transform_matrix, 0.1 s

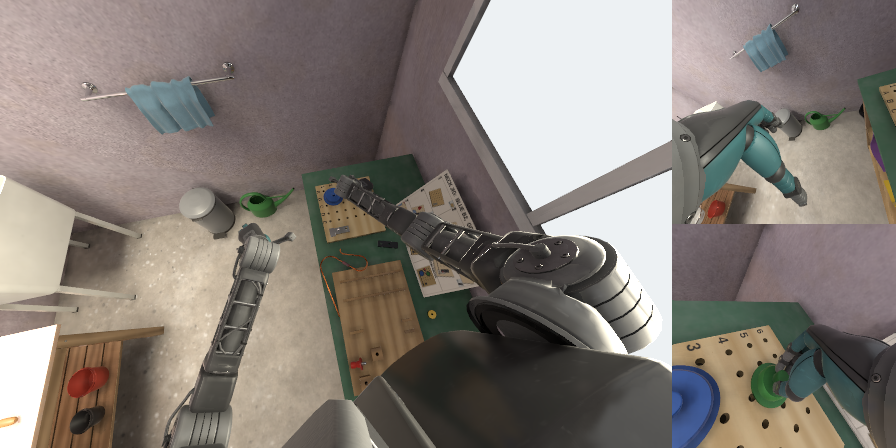R 494 -454 62, -6 -1 -100, 1 -100 1, 14, tips 15 30 124, 23 58 125, 7 59 125, -10 43 56. L 508 -4 281, 0 0 -100, -100 0 0, 96, tips 15 12 123, 21 -106 124, 4 -106 125, -13 -107 122. Base. Camera 202 -37 971, 27 -24 -93, -67 -74 0
right matrix: 0.998 0.011 -0.061 0.494 0.011 -1.000 -0.011 -0.454 -0.061 0.010 -0.998 0.062; gripper: 0.014; thumb: 0.015 0.030 0.124; index: 0.023 0.058 0.125; middle: 0.007 0.059 0.125; ring: -0.010 0.043 0.056
left matrix: 0.000 -1.000 0.000 0.508 -1.000 0.000 0.000 -0.004 0.000 0.000 -1.000 0.281; gripper: 0.096; thumb: 0.015 0.012 0.123; index: 0.021 -0.106 0.124; middle: 0.004 -0.106 0.125; ring: -0.013 -0.107 0.122
base: 0.000 0.000 0.000

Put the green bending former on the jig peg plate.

right matrix: 0.998 0.011 -0.061 0.494 0.011 -1.000 -0.011 -0.455 -0.061 0.011 -0.998 0.061; gripper: 0.000; thumb: 0.015 0.034 0.123; index: 0.023 0.056 0.125; middle: 0.006 0.058 0.124; ring: -0.010 0.042 0.057
